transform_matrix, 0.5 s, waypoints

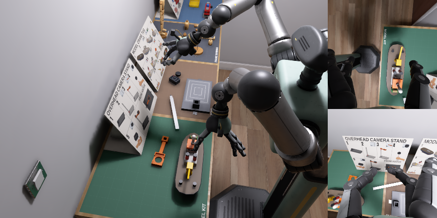R 590 -231 388, 70 11 -70, 17 -99 1, 24, tips 0 -21 145, 23 98 133, 0 20 146, -23 102 129. L 326 157 283, -5 38 -92, 100 1 -5, 126, tips 0 76 145, 23 -102 129, 0 -74 147, -23 -103 129. Base. Camera 404 849 1188, 12 -69 -72, -98 -19 1
right matrix: 0.693 0.167 0.701 0.590 0.123 -0.986 0.114 -0.231 0.710 0.008 -0.704 0.388; gripper: 0.024; thumb: 0.000 -0.021 0.145; index: 0.023 0.098 0.133; middle: 0.000 0.020 0.146; ring: -0.023 0.102 0.129
left matrix: 0.010 0.999 -0.046 0.326 0.923 0.008 0.385 0.157 0.385 -0.047 -0.922 0.283; gripper: 0.126; thumb: 0.000 0.076 0.145; index: 0.023 -0.102 0.129; middle: 0.000 -0.074 0.147; ring: -0.023 -0.103 0.129
base: 0.000 0.000 0.000

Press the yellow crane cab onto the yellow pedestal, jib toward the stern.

done
